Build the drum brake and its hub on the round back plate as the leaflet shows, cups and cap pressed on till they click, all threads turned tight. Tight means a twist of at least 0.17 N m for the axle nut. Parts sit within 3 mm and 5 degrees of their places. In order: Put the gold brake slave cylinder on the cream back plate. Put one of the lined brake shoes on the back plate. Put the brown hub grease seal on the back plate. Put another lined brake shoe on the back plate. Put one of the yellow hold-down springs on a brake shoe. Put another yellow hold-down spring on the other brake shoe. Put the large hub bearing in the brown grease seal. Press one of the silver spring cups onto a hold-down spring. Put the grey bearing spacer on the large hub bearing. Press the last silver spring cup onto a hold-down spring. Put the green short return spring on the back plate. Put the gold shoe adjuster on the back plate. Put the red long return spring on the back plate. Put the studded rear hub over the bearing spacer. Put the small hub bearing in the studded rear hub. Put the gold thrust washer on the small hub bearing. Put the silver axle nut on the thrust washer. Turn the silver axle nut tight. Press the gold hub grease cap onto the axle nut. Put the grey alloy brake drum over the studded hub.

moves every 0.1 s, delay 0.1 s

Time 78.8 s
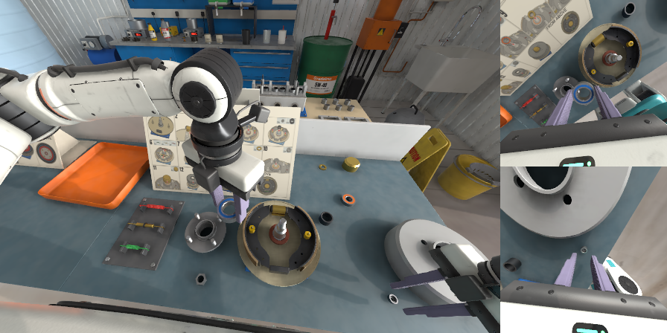C547 R589619259473596498507500400035e633539192 L492581295499600500581501442053e419524305 E506547

L552501498
L548511498
L540522498
L523530500
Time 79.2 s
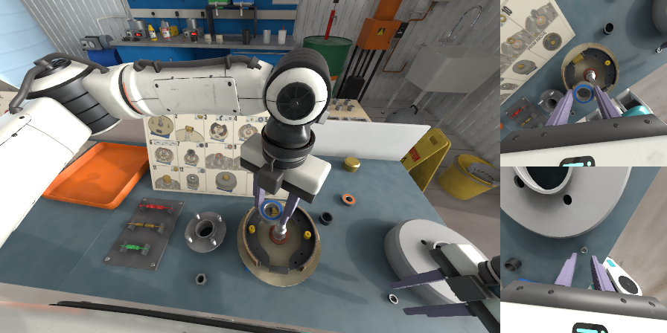C547 R588619259473596498507500400035e633539192 L515582293499600500581501442053e442523308 E506547

L507532501
R499500500 L500526501
L499516500
L499508500
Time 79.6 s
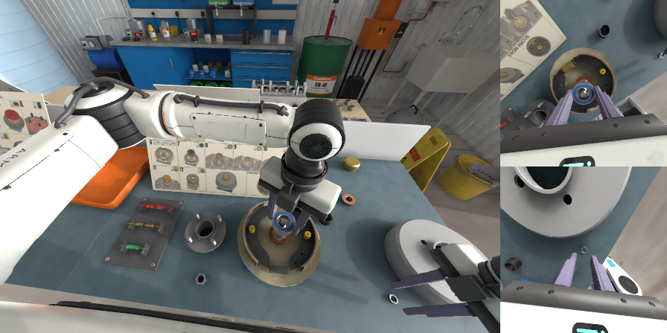C547 R588619259473596498507500400035e633539191 L521595293500600500581500442053e448530308 E506547

hold
hold
L500500500
hold
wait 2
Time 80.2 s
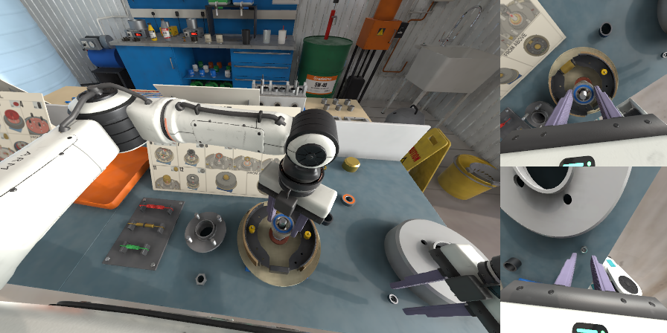C547 R588619259473596498507500400035e633539192 L521597293500600500581500442053e447532308 E506547

L500500501
L499501501
L499503501
L500505500
L500505500e500499500
